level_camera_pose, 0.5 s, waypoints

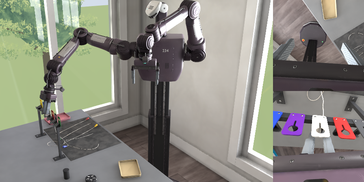R -558 808 1702, -20 96 -22, 73 0 -68, 18. L 44 544 1505, 0 100 0, -99 0 11, 110. Camera 1049, 0 37 93, 100 0 0
R361702676480596478573500432018 L511636626500600500401500511110

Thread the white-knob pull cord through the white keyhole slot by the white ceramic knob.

R365683680480595478573500432034
